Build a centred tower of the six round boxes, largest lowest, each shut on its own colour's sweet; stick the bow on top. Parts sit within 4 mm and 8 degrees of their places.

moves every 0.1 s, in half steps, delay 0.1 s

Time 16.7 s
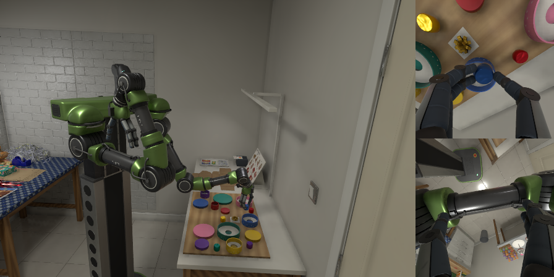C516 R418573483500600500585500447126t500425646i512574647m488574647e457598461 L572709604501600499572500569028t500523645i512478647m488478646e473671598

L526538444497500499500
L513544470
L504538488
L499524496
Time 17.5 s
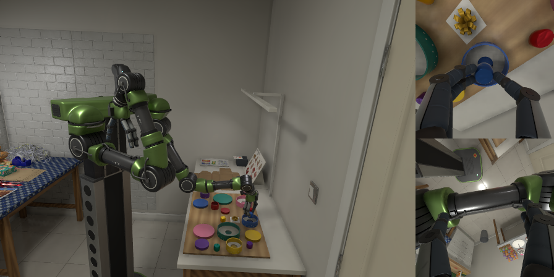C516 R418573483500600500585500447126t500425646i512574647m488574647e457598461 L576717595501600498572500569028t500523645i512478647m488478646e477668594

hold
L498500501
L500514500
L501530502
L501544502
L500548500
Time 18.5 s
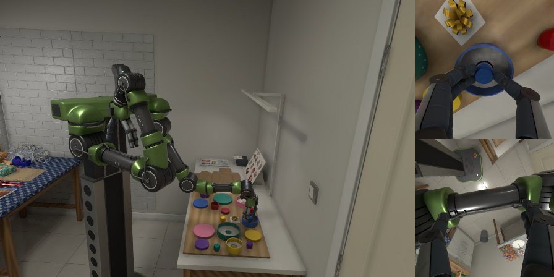C516 R418573483500600500585500447126t500425646i512574647m488574647e457598461 L577725595501600498572501569028t500523645i512478647m488478646e477668594

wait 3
L498498501t500498500i500502500m500502500
Lt500501500i500501500m500501500
Lt500501500i500498500m500498500
Lt500503500i500497500m500497500
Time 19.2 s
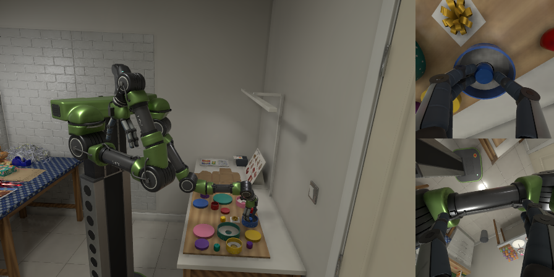C516 R418573483500600500585500447126t500425646i512574647m488574647e457598461 L577727595501600498572500569029t500524646i512478647m488477647e477668594

Lt500504500i500495500m500496500
Lt500508500i500492500m500492500
Lt500507500i500492500
hold
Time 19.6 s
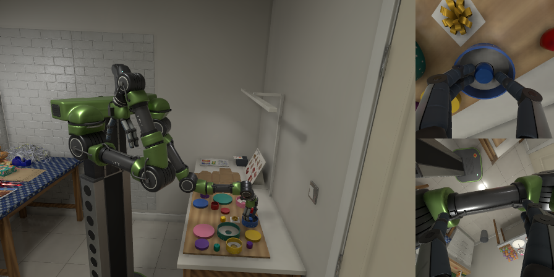C516 R418573483500600500585500447126t500425646i512574647m488574647e457598461 L577726595501600498572500569039t500529646i512473647m488473647e477668594

Lm500497500
Li500497500
hold
Lt500501500
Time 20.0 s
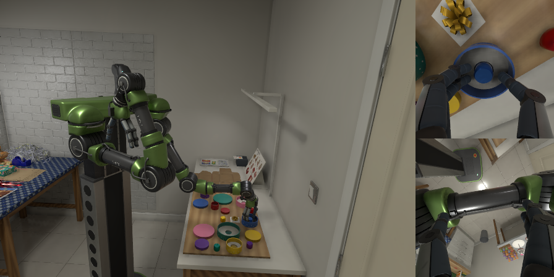C516 R418573483500600500585500447126t500425646i512574647m488574647e457598461 L577726595501600498572501569047t500533646i512468647m488468647e477668594

L497494499
L497486499t500502500
L497468503
L498446507t500501500
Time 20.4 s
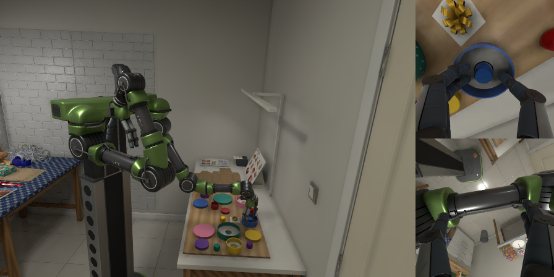C516 R418573483500600500585500447126t500425646i512574647m488574647e457598461 L577726595501600498572501569049t500533646i512467647m488468647e477668594

L499426526i500501500
L498416554
L499420590
L500432623
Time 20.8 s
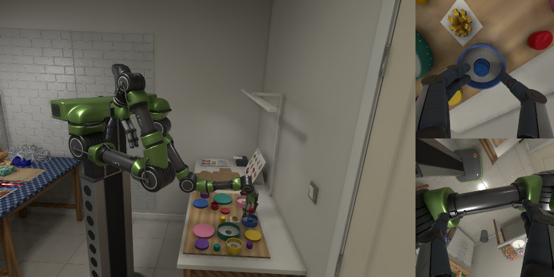C516 R418573483500600500585500447126t500425646i512574647m488574647e457598461 L577717598501600498572500569050t500534646i512467647m488468647e477668595

L501448649503500501500
L500464664
L500478670
L499490673
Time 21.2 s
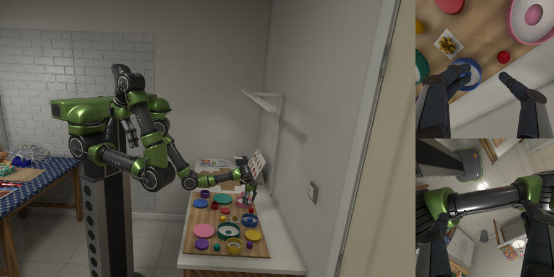C516 R418573483500600500585500447126t500425646i512574647m488574647e457598461 L577709615501600499572500569050t500534646i512467647m488468647e479667602

L499498675
L499506675
L499512675
L499518673
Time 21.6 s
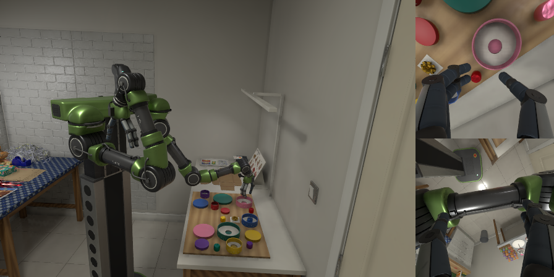C516 R418573483500600500585500447126t500425646i512574647m488574647e457598461 L578708644500600499572501569050t500534646i512467647m488468647e482665612

L499524666
L499530656
L497536633
L498540605
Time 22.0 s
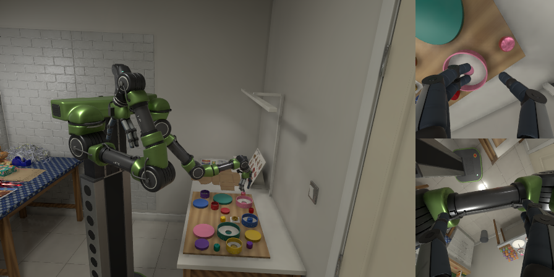C516 R418573483500600500585500447126t500425646i512574647m488574647e457598461 L578711670500600499572501569050t500534646i512467647m488468647e486659624

L495538570
L495534540
L495524517
L498514505502500499500
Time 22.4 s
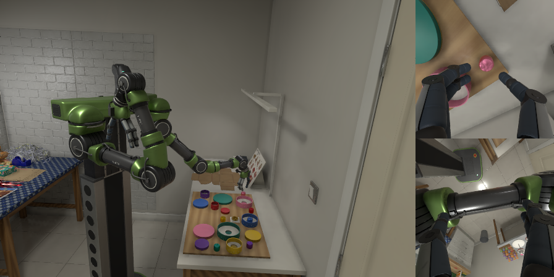C516 R418573483500600500585500447126t500425646i512574647m488574647e457598461 L578718684500600499572501569050t500534646i512467647m488468647e490653631

hold
hold
L497498499
hold
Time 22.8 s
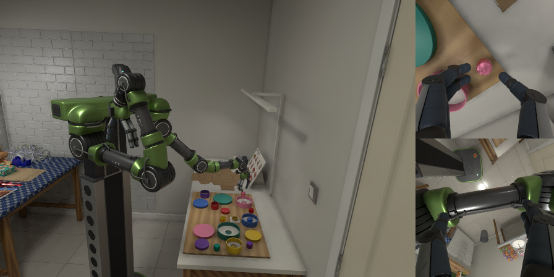C516 R418573483500600500585500447126t500425646i512574647m488574647e457598461 L578720685500600500572500569050t500534646i512467647m488468647e490653631

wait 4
L497496499
hold
hold
L497512499t500495500i500505500m500505500
L497526499
L497538499t500494500i500505500m500505500
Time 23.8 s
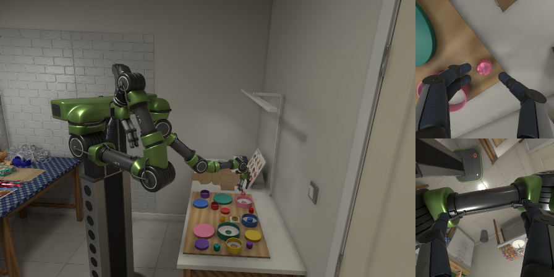C516 R418573483500600500585500447126t500425646i512574647m488574647e457598461 L578720684500600500572500569046t500532646i512469647m488469647e490653631

L496540499t500494500i500506500m500505500
L496534499t500494500i500506500m500505500
L496524499t500494500i500505500m500505500
Lt500494500i500506500m500505500
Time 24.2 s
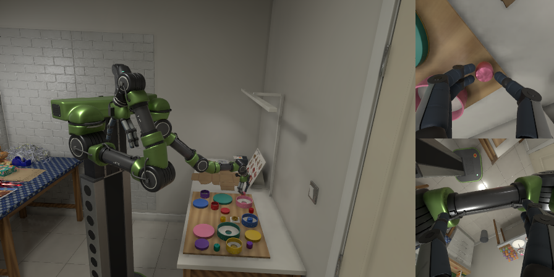C516 R418573483500600500585500447126t500425646i512574647m488574647e457598461 L578727685500600500572500569033t500525646i512476647m488475647e491651632

L497504499t500499500i500506500m500505500
Lt500498499i500502499m500502499
Lt500495498i500503499m500503499
Lt500494498
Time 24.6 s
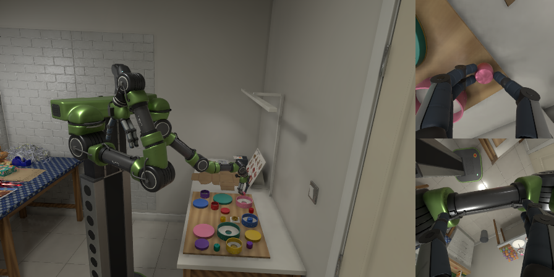C516 R417573483500600500585500447126t500425646i512574647m488574647e457598461 L578728684500600500572500569029t500524646i512478647m488478647e491651632

Li500503499m500503499
Li500504499
L497494499
L497486497
L496468495
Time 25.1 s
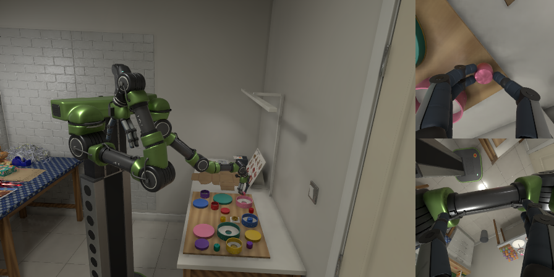C516 R418573483500600500585500448126t500425646i512574647m488574647e457598461 L578728685500600500572500569028t500523645i512478647m488477646e492651632

L495448487
L493428464
L492418437
L490422408
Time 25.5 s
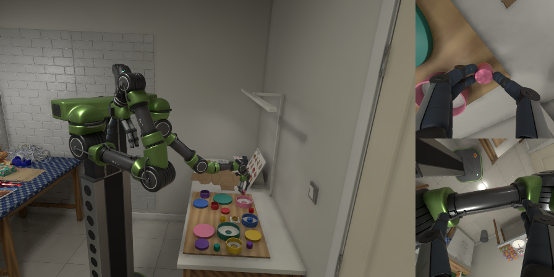C516 R418573483500600500585500447126t500425646i512574647m488574647e457598461 L578722683500600500572500569028t500523645i512478647m488477646e489654630

L488434390
L487456375
L486478373498500501500
L488504390
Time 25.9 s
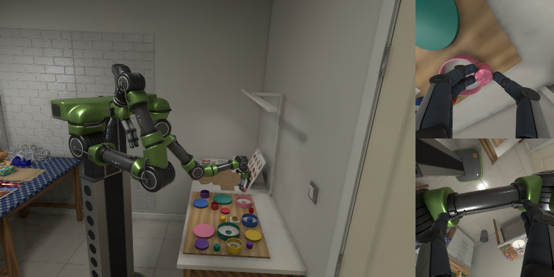C516 R418573483500600500585500447126t500425646i512574647m488574647e457598461 L577712668500600500572500569028t500523645i512478647m488477646e484661622

L489524417
L492532450
L497530474
L497520491
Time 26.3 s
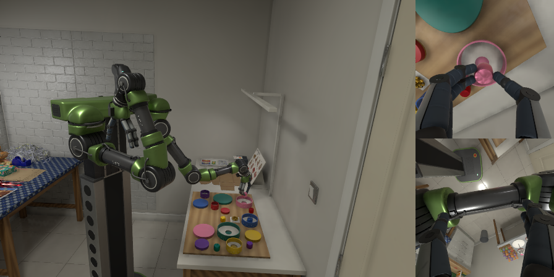C516 R418573483500600500585500447126t500425646i512574647m488574647e457598461 L576714654500600500572500569028t500523645i512478647m488477646e480665615

hold
hold
L497500499
hold
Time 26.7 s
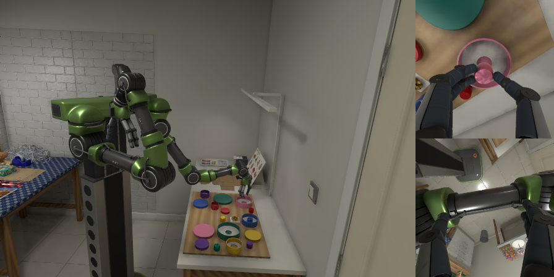C516 R418573483500600500585500448126t500425646i512574647m488574647e457598461 L576717652500600499572500569028t500523645i512478647m488477646e480665615

L497498499
L497500499
L497514499
L497530499
L497544499
